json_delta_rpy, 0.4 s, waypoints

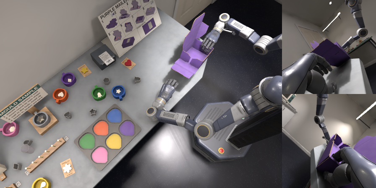R 459 -114 23, -3 63 -78, -13 77 62, 4, tips 15 38 123, 21 58 125, 5 58 125, -13 57 121, -27 61 109. L 464 248 37, 10 -80 -60, -7 59 -80, 32, tips 15 -23 124, 21 -70 125, 4 -70 125, -12 -71 122, -27 -73 109. Base. Camera 270 804 1183, 26 -31 -92, -76 -65 1

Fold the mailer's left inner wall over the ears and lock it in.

{"right": {"position": {"x": 0.5, "y": 5.6, "z": 0.0}, "rotation": {"roll": -11.3, "pitch": -0.2, "yaw": 0.0}, "grip": 0.00, "thumb": {"thumb_x": -1.7, "thumb_y": 11.5, "thumb_z": -4.0}, "index": {"index_x": -0.9, "index_y": -10.3, "index_z": -3.9}, "middle": {"middle_x": 0.2, "middle_y": -4.9, "middle_z": -2.1}, "ring": {"ring_x": 1.0, "ring_y": -2.5, "ring_z": -1.0}, "little": {"little_x": -0.1, "little_y": -0.5, "little_z": 0.0}}, "left": {"position": {"x": -3.5, "y": -8.2, "z": 4.0}, "rotation": {"roll": 0.8, "pitch": 0.1, "yaw": -1.1}, "thumb": {"thumb_x": 0.1, "thumb_y": 0.8, "thumb_z": 0.6}, "index": {"index_x": 0.0, "index_y": -0.2, "index_z": -0.6}, "middle": {"middle_x": 0.0, "middle_y": 0.6, "middle_z": 0.3}, "ring": {"ring_x": 0.0, "ring_y": -0.3, "ring_z": 0.0}, "little": {"little_x": 0.0, "little_y": -0.4, "little_z": -0.1}}}
